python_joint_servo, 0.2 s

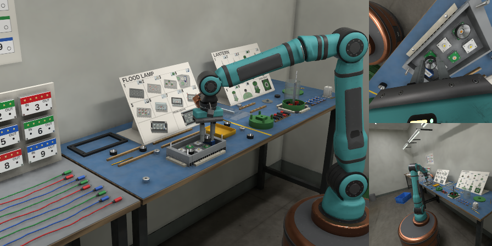R joints -48 3 106 0 70 80, 472 461 67, 0 0 -100, 53 85 0, 28. Base. Camera -501 1696 730, 62 -70 -36, -75 -66 1
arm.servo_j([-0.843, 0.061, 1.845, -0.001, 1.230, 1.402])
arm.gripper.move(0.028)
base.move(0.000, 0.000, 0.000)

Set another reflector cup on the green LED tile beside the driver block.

arm.servo_j([-0.843, 0.063, 1.852, -0.001, 1.219, 1.402])
arm.gripper.move(0.000)
